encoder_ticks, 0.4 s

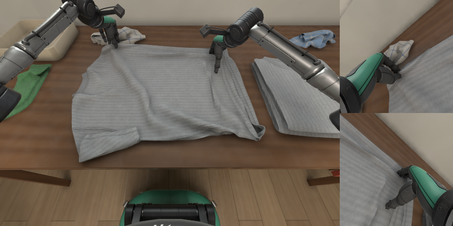R joints 74 38 -60 84 43 -69 41, 676 -187 816, 1 0 -100, 100 0 1, 96, tips 15 -10 123, 21 103 125, 4 103 126, -13 104 122, -28 103 103. L joints 82 31 -58 60 48 -60 24, 754 234 847, 7 0 -100, -100 2 -7, 0, tips 15 -38 125, 21 -53 126, 8 -52 126, -12 -47 122, -28 -49 109. Torso joints 170. Base. Head 0 45. Camera 173 0 1198, 54 0 -84, 0 -100 0
2892,2482,1366,3001,2537,1265,2510,96,15,-10,123,21,103,125,4,103,126,-13,104,122,-28,103,103,2978,2402,1387,2735,2596,1365,2324,0,15,-38,125,21,-53,126,8,-52,126,-12,-47,122,-28,-49,109,170,0,0,2048,2048,2559

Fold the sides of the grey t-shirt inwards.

2884,2503,1375,2999,2549,1278,2491,96,15,-10,123,21,103,126,4,104,126,-13,104,121,-28,103,103,2979,2401,1387,2733,2595,1365,2324,0,21,-83,99,18,-25,112,5,-39,118,-12,-48,122,-28,-50,109,170,0,0,2048,2047,2559
